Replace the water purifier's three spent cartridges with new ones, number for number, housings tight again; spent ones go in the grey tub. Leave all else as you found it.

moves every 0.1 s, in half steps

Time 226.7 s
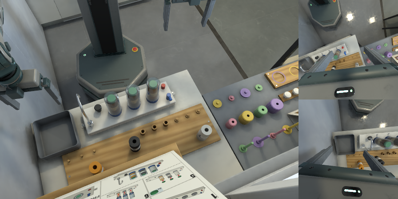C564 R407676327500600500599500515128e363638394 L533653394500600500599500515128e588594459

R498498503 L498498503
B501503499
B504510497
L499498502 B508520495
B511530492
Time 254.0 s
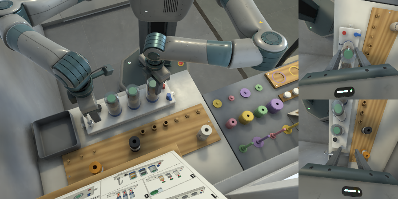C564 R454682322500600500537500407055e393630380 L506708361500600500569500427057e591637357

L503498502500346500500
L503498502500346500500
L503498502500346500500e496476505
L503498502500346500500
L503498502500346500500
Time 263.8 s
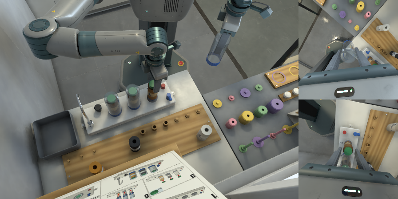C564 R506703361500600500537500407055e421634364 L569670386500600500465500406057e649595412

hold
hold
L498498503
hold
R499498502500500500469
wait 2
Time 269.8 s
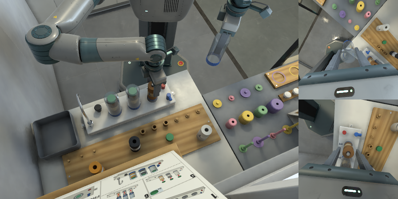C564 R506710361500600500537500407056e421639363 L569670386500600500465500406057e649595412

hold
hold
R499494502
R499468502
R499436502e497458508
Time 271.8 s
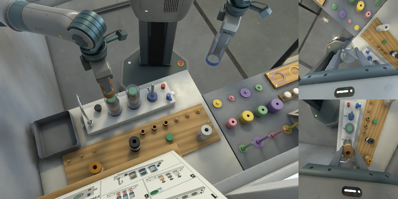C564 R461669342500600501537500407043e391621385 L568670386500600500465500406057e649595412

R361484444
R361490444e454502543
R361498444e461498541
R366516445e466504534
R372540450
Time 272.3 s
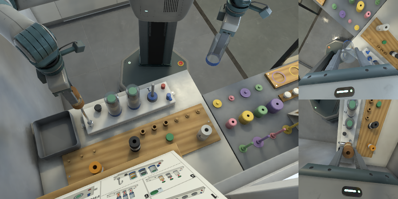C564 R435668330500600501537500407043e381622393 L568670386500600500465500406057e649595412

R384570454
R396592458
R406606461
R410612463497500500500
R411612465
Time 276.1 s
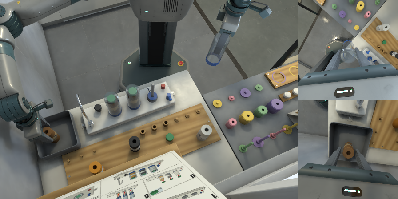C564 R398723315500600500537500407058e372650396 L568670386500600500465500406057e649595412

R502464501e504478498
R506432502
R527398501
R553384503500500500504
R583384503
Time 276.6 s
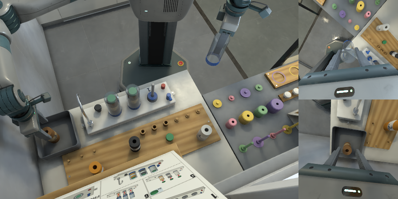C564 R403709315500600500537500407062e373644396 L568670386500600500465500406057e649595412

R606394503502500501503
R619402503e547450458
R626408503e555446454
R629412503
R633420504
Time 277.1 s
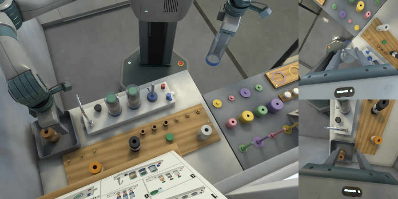C564 R426690315499600500537500407065e381634389 L568670386500600500465500406057e649595412

R639438503
R646460504500500500503
R650484504e578480444
R653504504e582488442
R653518504e587494443
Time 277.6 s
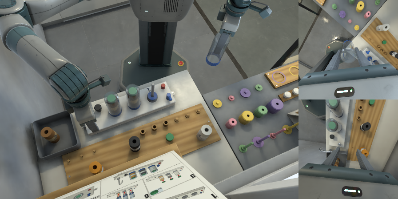C564 R455685316499600500537500407068e396628379 L568670386500600500465500406057e649595412

R652528503e592500442
R650532504
R649534503
R649534503
R649536503
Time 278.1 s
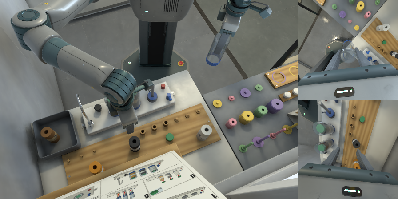C564 R484692316499600500537501407068e414628368 L569670386500600500465500406057e649595412

R649534503e615516455
R650536504e622514460
R650536504
R650536504
R649534503
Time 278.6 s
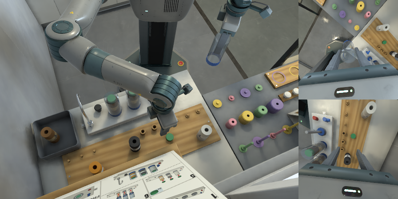C564 R514699317499600500537501407068e438631360 L569670386500600500465500406057e649595412

R649534503
R649534503e641526490
R649536503e644524500
R647536502
R644536502
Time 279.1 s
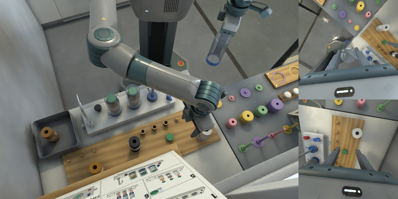C564 R543706317499600501537501407068e466636358 L569670386500600500465500406057e649594412

R627530502
R603524504
R566514503
hold
hold
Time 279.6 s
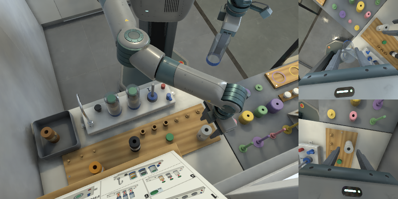C564 R560710317499600500537501407068e487641362 L569670386500600500465500406057e649594411

hold
hold
hold
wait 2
R496498502
R494498501
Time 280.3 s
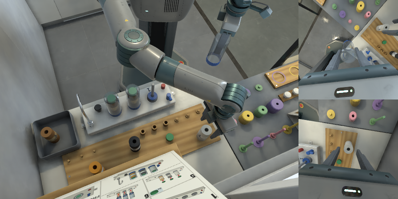C564 R560710317499600500537500407068e487641362 L569670386500600500465500406057e649594412

hold
R496498502
hold
hold
R498522503
R499546502500500497500
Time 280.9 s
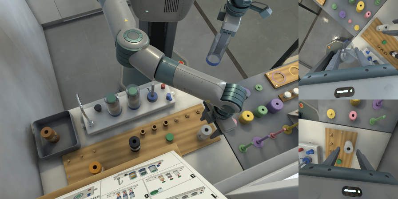C564 R560711317499600500537500407068e487641362 L569670386500600500465500406057e649594411

R497564500
R497564500e502536497
R498544503
R499524504
hold
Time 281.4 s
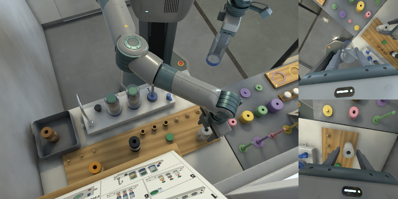C564 R560722317500600500537500407068e486647361 L569670386500600500465500406057e649595412

R499500502500500500467
hold
hold
hold
hold
hold
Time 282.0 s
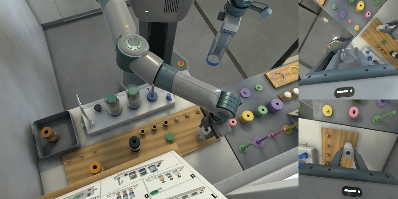C564 R560722317500600500537500407042e487647361 L569670386500600500465500406057e649595412

R492468507
R482436514
R460410532
R439402554
R416404570
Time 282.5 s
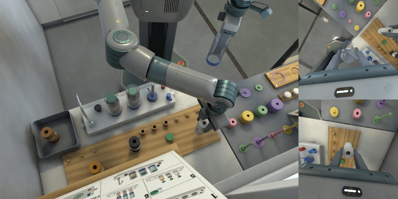C564 R554709322500600499537499407042e479640360 L569670386500600500465500406057e649595412

R405410581e378432495
R399416586
R396418589
R396418589
R396420589
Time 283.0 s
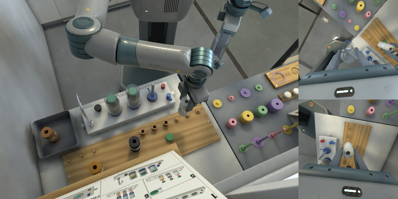C564 R535693337501600499537499407042e454627360 L569670386500600500465500406057e649595412

R396420589
R396422589
R392430591e392452536
R391442593
R400458585
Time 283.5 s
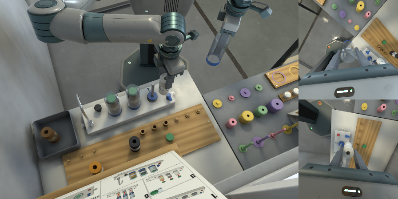C564 R515680354501600499537499407042e432617366 L569670386500600500465500406057e649595412

R417474572
R445486549
hold
R489496511
hold
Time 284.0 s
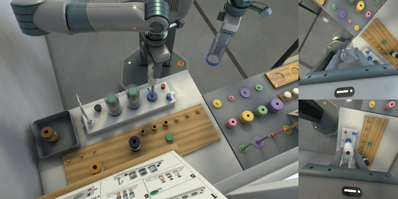C564 R506677361500600500537500407042e421615370 L569670386500600500465500406057e649595412

hold
hold
R499514502
R499530502
R499540502
R499540502
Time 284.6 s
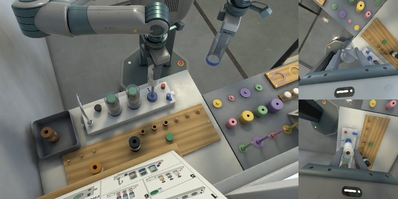C564 R506681361500600500537500407042e421617369 L569670386500600500465500406057e649595412

R499536502
R499538502
R499552502
R499570502
R499588502
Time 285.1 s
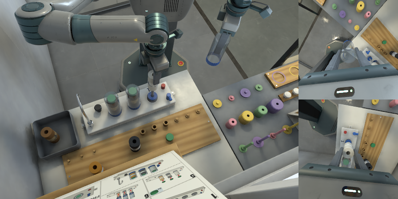C564 R506690361500600500537500407042e421622367 L569670386500600500465500406057e649595412

R498598503
R498592503
R498580503
R499558502
R499540502
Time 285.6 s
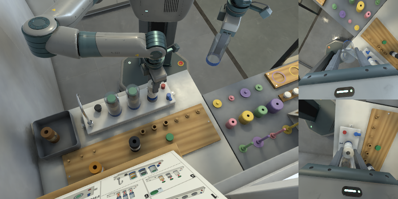C564 R506707361500600500537500407042e421633364 L569670386500600500465500406057e649595412

R499522502
R499510502
hold
hold
R499502502499500502518
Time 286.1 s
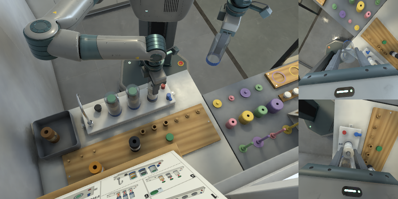C564 R506710361500600500537500407042e421635364 L569670386500600500465500406057e649595412

hold
hold
hold
R498492503
R498470503e496480505
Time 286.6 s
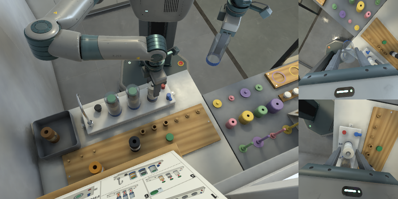C564 R506711361500600500537500407060e422634364 L569670386500600500465500406057e649595412

R500442500e498462509
R506416482e503452510
R516406459500500500497e515452507
R529426426e532468497
R538460401
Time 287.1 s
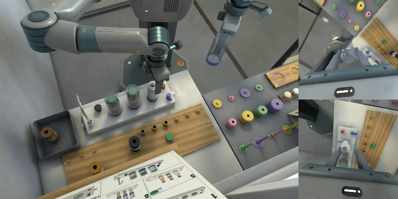C564 R508697356500600500537500407057e424626365 L569670386500600500465500406057e649595412

R545502388
R544538387498500499500
R540566395
R536586404
R533598412
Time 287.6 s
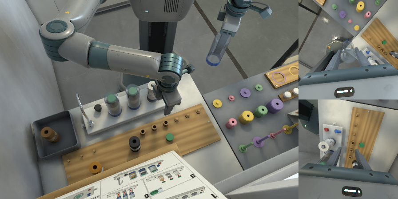C564 R517703335500600501537501407057e435633360 L569670386500600500465500406057e649595412

R531606413
R532608416e565568481
R531606420
R524594435
R515580454
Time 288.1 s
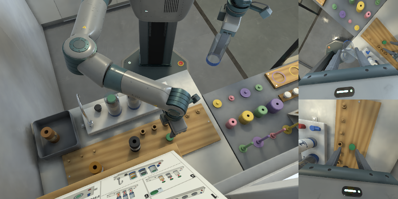C564 R523723319500600501537501407057e448646357 L569670386500600500465500406057e649595412

R509554475
hold
hold
R497502500
hold
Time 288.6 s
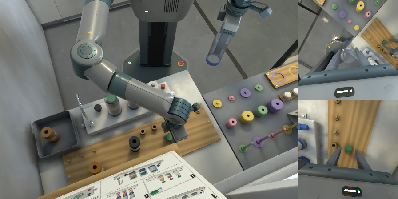C564 R525730315500600500537500407057e450651356 L569670386500600500465500406057e649595412

hold
R499516502500500500500
R499532502
R499544502
R499542502
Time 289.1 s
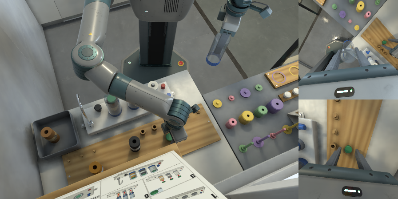C564 R524734315500600500537500407057e451653356 L569670386500600500465500406057e649595412

R499530502
hold
hold
R498500503500500500468
hold
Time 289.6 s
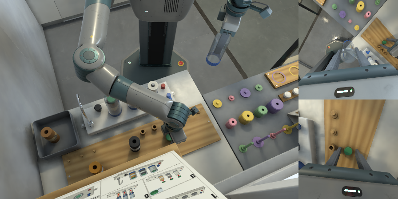C564 R524738315500600500537500407050e451656356 L569670386500600500465500406057e649595412

hold
hold
hold
R499498502
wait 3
R497468508
R493438515e489460501
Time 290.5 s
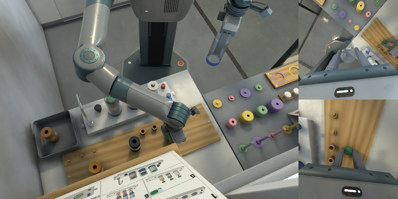C564 R524738315500600500537500407033e451655356 L569670386500600500465500406057e649595412

R484406533
R476390555
R470386575
R466386587
R463390595
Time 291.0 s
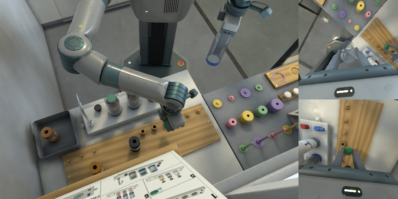C564 R520718325500600499537499407033e442642358 L569670386500600500465500406057e649595412

R461390596e441430521
R459394600e443426525
R458400604
R454426613
R452452622
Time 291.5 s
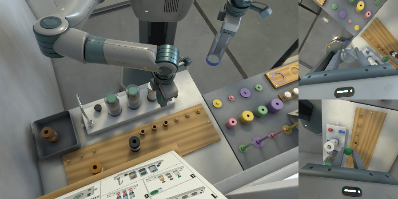C564 R513698344500600499537499407033e429628363 L569670386500600500465500406057e649595412

R454476613
R461488596
R473496565
hold
R493500515
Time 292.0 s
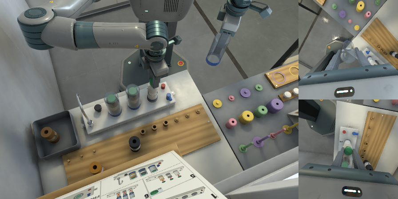C564 R506696361500600499537499407033e421625366 L569670386500600500465500406057e649595412

hold
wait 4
R500500503
hold
hold
hold
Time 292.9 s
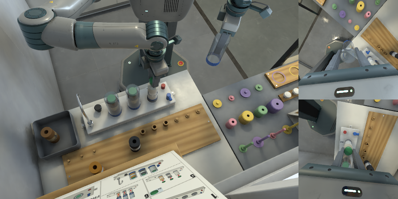C564 R506696361500600500537500407033e421625366 L569670386500600500465500406057e649595412

R499510502
R499522502
R499530502
R498530503
R498526503
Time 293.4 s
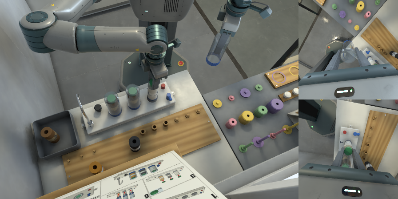C564 R506700361500600500537500407033e421628365 L569670386500600500465500406057e649595412

R498522503
R499516502
hold
hold
hold
R499502502500500500519
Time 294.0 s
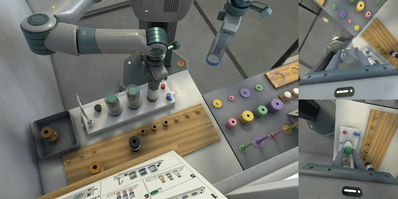C564 R506703361500600500537500407033e421630365 L569670386500600500465500406057e649595412

hold
hold
hold
R494482501
R490454497
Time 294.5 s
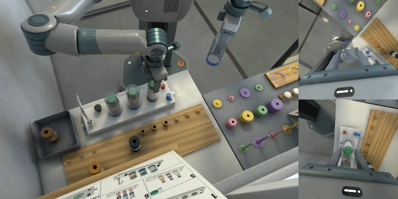C564 R506703361500600500537500407052e421630365 L569670386500600500465500406057e649595412

R469434484 L485498496
R441430465 L460498487500498500500
R410440446 L428498475498496499500
R388458432 L397498464498494499500
R379470427500500500503e412506543 L377500456497494500500
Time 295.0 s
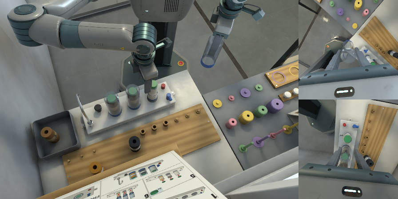C564 R495692354500600500537500407052e411626370 L560670383500600500467500406057e641591405

R376476425e420508542 L371500454499494502500
R377478423e424508543 L370500453499494502500
R377478423 L370500453499492502500
R377478423 L370500453499492502500
R376478425 L368500452499492502500e370488446
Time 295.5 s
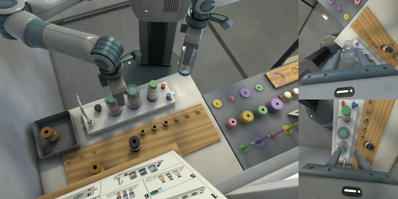C564 R471687338500600500537500407055e396628378 L535671373501600500472500404057e615584391

R377478423 L371500451499494502500e371494451
R377478423 L371500451499494502500e370500456
R379480425 L382502457499494502500
R379480425 L400500463499494502500
R390482430 L428500475
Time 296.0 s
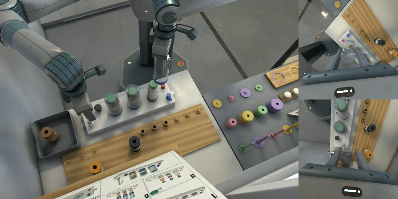C564 R447684322501600501537500407055e389630383 L511671363501600500476501403057e591584383

R405482440 L461498485
R434486457
R463490476
hold
hold
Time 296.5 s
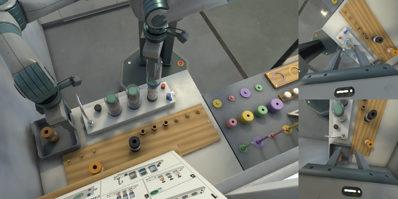C564 R433682314500600500537500407055e388630384 L506671361500600500477500403057e586584382

L500498503
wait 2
R503498502
hold
R506498502 L506498502
L508498503
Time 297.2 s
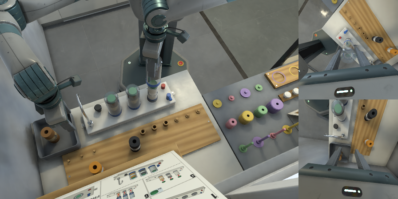C564 R433682314500600500537500407055e388630384 L506671361500600500477500403057e586584382

R506496502
hold
hold
R503498502
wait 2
L502510501
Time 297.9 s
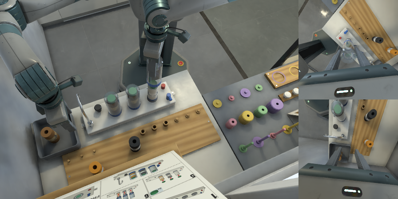C564 R434682313500600500537500407055e388630384 L506672361500600500477500403057e587584382

L499528502
L497546500
L499556502
L502566501
L502574501
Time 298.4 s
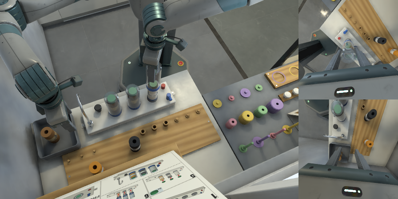C564 R434682313500600500537500407055e388630384 L506681361500600500477500403057e585587379

L503588502
L502604504
L500606503
L502598504
L502568501
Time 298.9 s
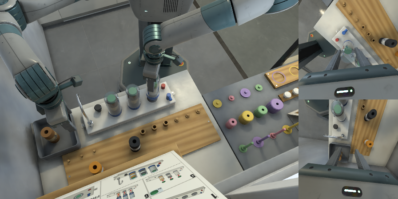C564 R434682313500600500537500407055e388630384 L506701361500600500477500403057e581595373

L502538504499500502500
hold
hold
hold
hold
L502504501
